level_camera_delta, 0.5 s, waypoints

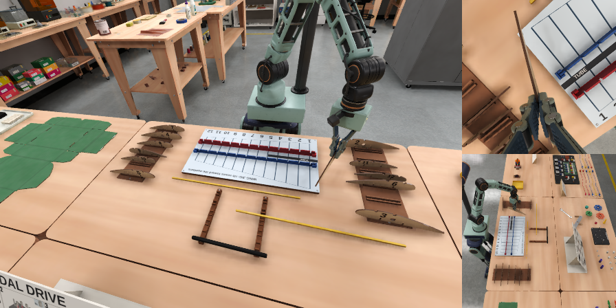R 328 521 545, 1 100 0, -77 0 64, 3. Base. Camera 611, -5 68 73, 100 7 0

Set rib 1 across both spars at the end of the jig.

R444512556500451500497 B500500500
